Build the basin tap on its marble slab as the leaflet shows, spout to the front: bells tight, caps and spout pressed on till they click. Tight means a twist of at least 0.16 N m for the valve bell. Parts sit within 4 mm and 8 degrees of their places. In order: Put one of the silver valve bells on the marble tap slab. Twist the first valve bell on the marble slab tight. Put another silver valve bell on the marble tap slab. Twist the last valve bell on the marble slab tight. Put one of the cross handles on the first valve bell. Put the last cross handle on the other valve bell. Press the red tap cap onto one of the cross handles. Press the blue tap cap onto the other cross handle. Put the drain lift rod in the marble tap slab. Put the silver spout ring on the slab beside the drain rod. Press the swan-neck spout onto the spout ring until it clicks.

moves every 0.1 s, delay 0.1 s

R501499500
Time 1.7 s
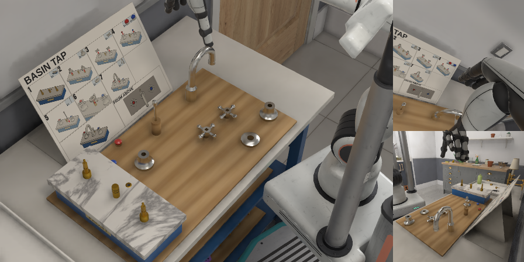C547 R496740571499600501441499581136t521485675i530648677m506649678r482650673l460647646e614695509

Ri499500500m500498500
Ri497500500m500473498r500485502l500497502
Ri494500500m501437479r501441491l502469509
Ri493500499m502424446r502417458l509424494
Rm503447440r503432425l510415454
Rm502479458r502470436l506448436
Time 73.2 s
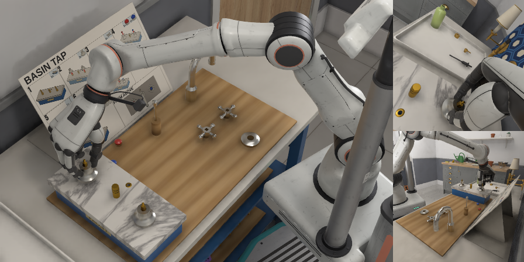C547 R432799500500600500430500428013t521541676i522588678m509563598r486559588l469557580e551711518

Rt492499500i508502500
Rt485504500i514496500
Rt483509500i516492500
Rt488510500i510491500
Rt499511500i502490499
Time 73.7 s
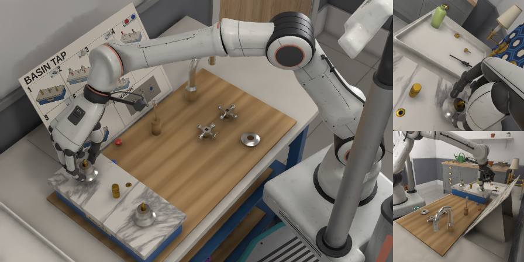C547 R432799500500600500430500428008t503545676i540586678m509563598r486559588l469557580e551711518

Rt508513499i494487497
Rt513516498i492485496
Rt514511499i494491497
Rt514510499
Rt515510498i495492496
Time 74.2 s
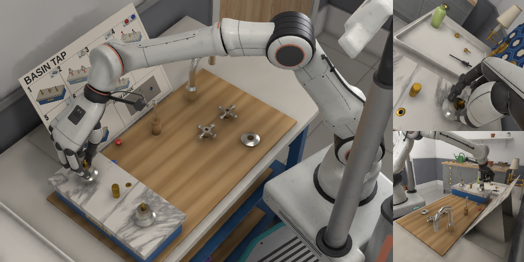C547 R432799501500600500430500428001t505548677i537578678m509563598r486559588l469557580e551711518

Rt515512497i494491496
Rt516512496i493491495
Rt515514496i492490495
Rt515516495i493489495
Rt513517495i495487495
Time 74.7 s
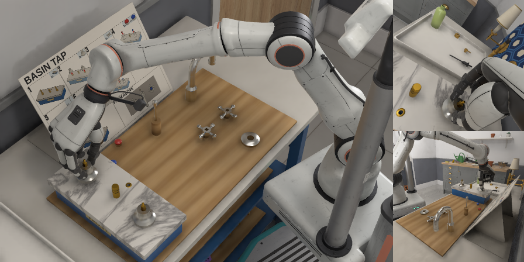C547 R432799500500600500430500428009t514543677i529584678m509563598r486559588l469557580e551711518

Ri497487495
Rt502500499i497503500
Rt499496499i498506500
Rt498496499i500506500
Rt493498500i505503500
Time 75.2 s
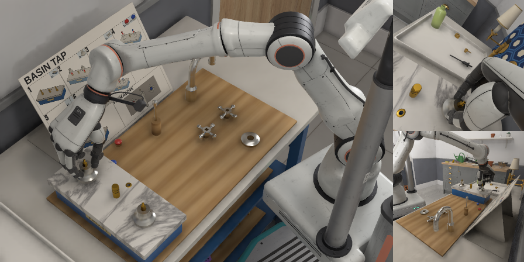C547 R432800500500600500430500428015t522540676i523589678m509563598r486559588l469557580e551711518

Rt487502500i512498500
Rt483507500i516493500
Rt486509500i514491500
Rt495510500i505491500
Rt505513499i497488498
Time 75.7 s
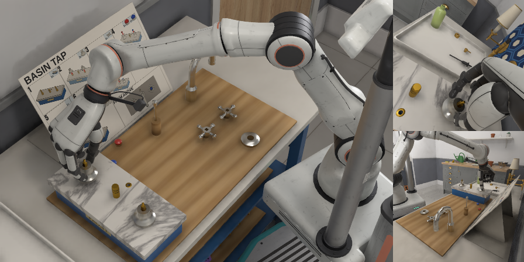C547 R432799501500600500430500428006t502546676i542584678m509563598r486559588l469557580e551711518

Rt512515498i492485496
Rt514511499i493490496
hold
Rt514510498i494491496
Rt514511497i494491496
